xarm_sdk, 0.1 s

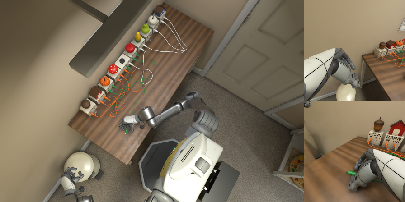R 450 -18 9, -15 52 -84, 96 28 0, 11, tips 16 31 123, 18 70 124, 7 47 80, -11 44 71. L 520 338 202, 0 -55 -84, -100 0 0, 5, tips 17 -36 122, 18 -66 124, 7 -47 80, -11 -44 72. Base. Camera 245 128 1513, 11 -27 -96, -84 -54 6
right.set_servo_cartesian([449.5, -17.8, 9.2, -179.8, -32.9, 106.0])
right.set_gripper_position(89)
right.move_thumb(16.5, 31.3, 122.6)
right.move_index(17.8, 70.1, 124.0)
right.move_middle(6.7, 46.8, 80.2)
right.move_ring(-11.1, 43.5, 71.0)
left.set_servo_cartesian([519.5, 337.6, 201.9, 179.9, -33.0, -89.7])
left.set_gripper_position(39)
left.move_thumb(17.2, -35.7, 122.0)
left.move_index(18.2, -66.4, 124.0)
left.move_middle(6.7, -46.8, 79.7)
left.move_ring(-10.7, -43.7, 71.5)
base.move(0.0, 0.0, 0.0)

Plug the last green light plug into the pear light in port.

right.set_servo_cartesian([449.4, -17.3, 0.6, -179.9, -32.9, 106.0])
right.set_gripper_position(93)
right.move_thumb(16.2, 31.0, 122.6)
right.move_index(17.3, 70.1, 124.0)
right.move_middle(6.8, 46.8, 80.0)
right.move_ring(-11.1, 43.0, 70.8)
left.set_servo_cartesian([519.5, 336.8, 202.1, 180.0, -32.9, -89.7])
left.set_gripper_position(36)
left.move_thumb(17.6, -35.6, 122.0)
left.move_index(18.5, -65.7, 123.9)
left.move_middle(6.5, -47.1, 80.1)
left.move_ring(-10.7, -43.7, 71.2)
